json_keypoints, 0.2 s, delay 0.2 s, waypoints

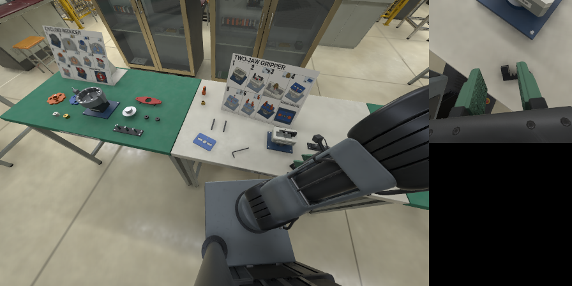R 235 -228 86, 49 27 -83, 48 -88 1, 42. Base. Camera 7 163 661, 51 -3 -86, -5 -100 0
{"arm": {"points": [175.8, -260.1, 185.8, 219.9, -201.3, 86.1, 249.6, -255.2, 86.4]}, "base": [0.0, 0.0, 0.000]}

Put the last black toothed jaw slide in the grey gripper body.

{"arm": {"points": [186.9, -255.9, 169.5, 236.3, -205.2, 70.2, 257.1, -243.4, 70.6]}}
